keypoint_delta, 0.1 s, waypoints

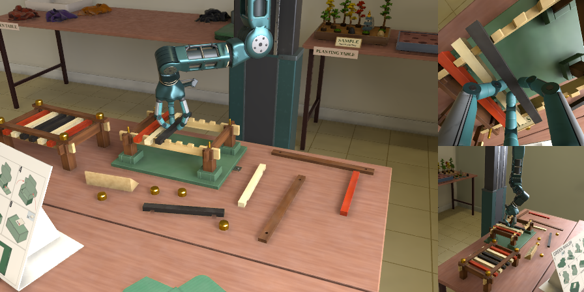R -152 603 1277, 1 100 -1, 13 -1 -99, 20, tips 0 -16 150, 20 12 153, -13 8 150. Base. Camera 1466, 0 47 88, 100 0 0

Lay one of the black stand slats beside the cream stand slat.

R500509500502499484498499514t500504498i487492494m506496497 B500500500
